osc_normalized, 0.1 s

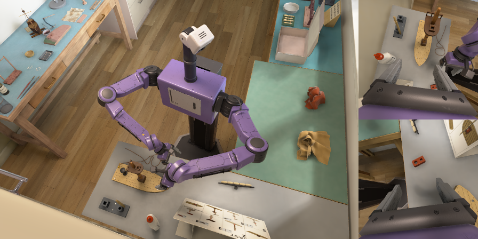R 375 61 111, -12 55 -82, 98 20 -1, 90. L 545 100 300, 10 -49 -87, -98 -20 0, 82. Base. Camera 768 409 1380, -43 -31 -85, -49 87 -7

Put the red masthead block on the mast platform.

[-0.004, 0.118, -0.062, -0.001, 0.008, 0.100, -0.91, 0.000, 0.000, 0.000, 0.000, 0.000, 0.000, -0.74, 0.000, 0.000, 0.000]
